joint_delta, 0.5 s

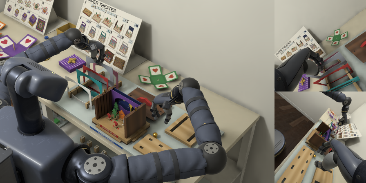R joints 96 51 -91 95 118 -64 -43, 528 -159 993, 0 0 -100, 13 99 0, 28, tips 15 25 125, 24 68 126, 6 68 125, -10 40 66, -22 39 59. L joints 76 45 -64 75 62 -63 21, 711 302 976, 8 -1 -100, -99 12 -8, 0, tips 15 -41 124, 24 -53 125, 5 -52 125, -10 -40 61, -21 -40 55. Torso joints 648. Base. Camera -488 -757 2066, 64 45 -62, 57 -82 -1

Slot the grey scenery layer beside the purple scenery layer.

Rt500501500i500500500m500500500r500500500l500500500 L599480505581512366581501t501485495i498505498m500509496r500500497l500499497 B500500500
